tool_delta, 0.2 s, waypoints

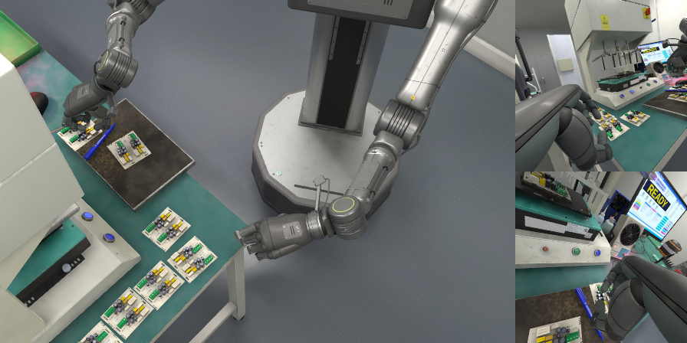R -426 1229 843, 1 100 0, -100 1 -5, 8, tips 21 38 127, 21 74 129, 7 52 88, -12 48 79, -25 47 71. L -10 1218 540, -59 78 19, 77 47 43, 14, tips 20 -33 128, 21 -78 129, 7 -52 89, -12 -48 78, -26 -47 71. Camera 1329, 1 86 50, 100 -1 0

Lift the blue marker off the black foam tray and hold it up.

R500507522499499520501t500499500i500501500m500500500r500500500l500500500 L522467536504510514501t500501500i500499500m500500500r500500500l500500500
